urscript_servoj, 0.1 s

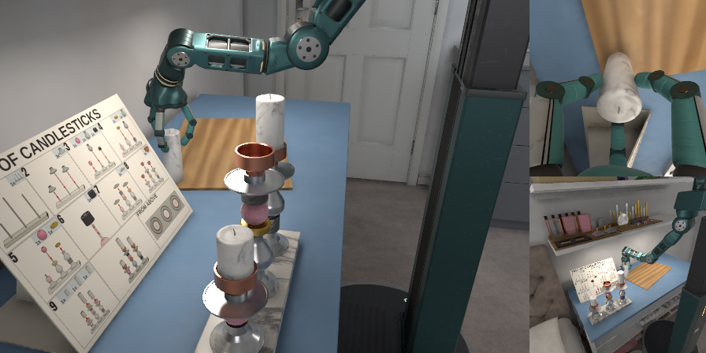R joints -18 29 68 -28 -68 -133, 580 113 873, 0 0 -100, -91 42 0, 46, tips 0 -29 152, 28 16 153, -27 16 152. Torso joints 757. Base. Camera 112 1040 1285, 21 -87 -45, -97 -24 1
servoj([-0.3164, 0.4999, 1.1841, -0.4942, -1.1794, -2.3194])
rq_move(176)
set_thumb([0.000, -0.029, 0.152])
set_index([0.028, 0.016, 0.153])
set_middle([-0.027, 0.016, 0.152])
set_torso([0.757])
set_base([0.000, 0.000, 0.0000])

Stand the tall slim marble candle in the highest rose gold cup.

servoj([-0.3167, 0.4982, 1.1846, -0.4942, -1.1791, -2.3190])
rq_move(206)
set_thumb([0.000, -0.018, 0.149])
set_index([0.013, 0.007, 0.147])
set_middle([-0.015, 0.008, 0.147])
set_base([0.000, 0.000, 0.0002])
